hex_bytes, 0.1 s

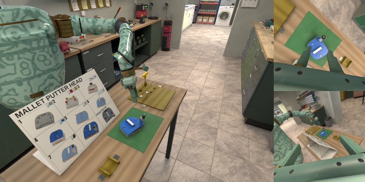R -590 190 276, 86 26 43, 40 14 -90, 110. L -13 449 610, 23 95 -20, -10 -18 -98, 45. Base. Camera 622, -1 56 83, 100 1 0

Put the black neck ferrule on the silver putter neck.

8008008008008008000007E27F77D181480480B96D800800800
